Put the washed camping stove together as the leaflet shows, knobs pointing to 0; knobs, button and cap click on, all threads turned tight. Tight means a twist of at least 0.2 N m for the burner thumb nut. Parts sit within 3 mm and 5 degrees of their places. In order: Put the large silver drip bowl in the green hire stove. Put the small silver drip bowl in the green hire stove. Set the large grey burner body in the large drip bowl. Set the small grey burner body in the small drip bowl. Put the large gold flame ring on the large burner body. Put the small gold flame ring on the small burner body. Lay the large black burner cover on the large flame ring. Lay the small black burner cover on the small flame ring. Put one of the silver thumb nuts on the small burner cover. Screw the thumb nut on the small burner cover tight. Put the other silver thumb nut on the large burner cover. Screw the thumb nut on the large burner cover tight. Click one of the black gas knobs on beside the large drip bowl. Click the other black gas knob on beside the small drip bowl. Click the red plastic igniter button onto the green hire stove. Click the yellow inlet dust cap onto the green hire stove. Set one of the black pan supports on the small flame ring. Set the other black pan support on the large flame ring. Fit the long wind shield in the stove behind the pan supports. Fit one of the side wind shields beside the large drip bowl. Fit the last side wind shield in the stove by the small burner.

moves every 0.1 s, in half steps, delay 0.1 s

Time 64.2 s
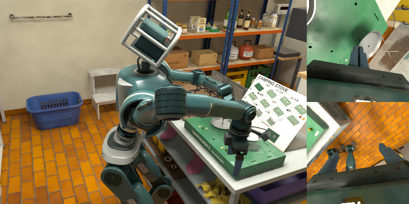C527 R579659444501600500491500400110e514582410 L616680531542582461560443444003e570647623

L500506500
L500514500
L500526500
L500534500
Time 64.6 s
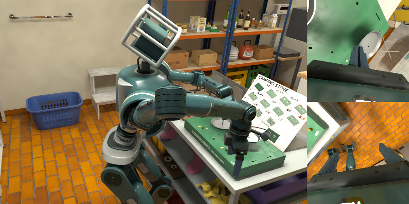C527 R579659444501600500491500400110e514582410 L616682531542582461560443443003e570648623

L500536500
L500536502
L500534500
L500530500
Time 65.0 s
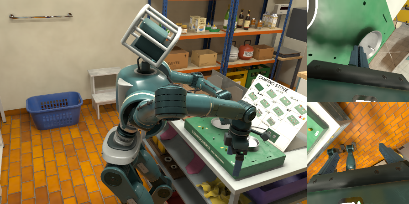C527 R579659444501600500491500400110e514582410 L616690531542582461560443443003e568652623

L498518500
hold
L500500500
hold
L500500500500500500510
